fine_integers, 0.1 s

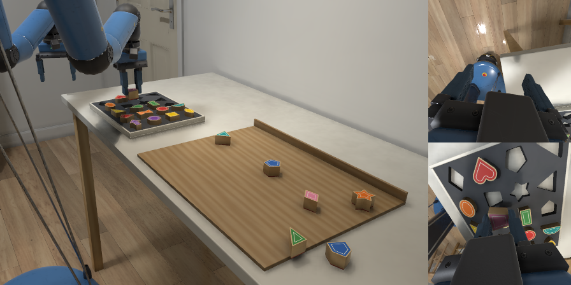R 451 121 79, 0 -1 -100, 97 -23 0, 33. L 355 447 68, 0 0 -100, 87 -50 0, 94. Base. Camera -227 -974 462, 63 66 -41, 73 -68 2
45056,12130,7852,24548,19521,-48,3312,35542,44741,6806,27167,15761,7,9400,0,0,0

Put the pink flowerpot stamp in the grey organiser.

44876,13935,7224,23860,20503,-57,3117,35533,44701,6827,27164,15758,8,9400,6,10,3
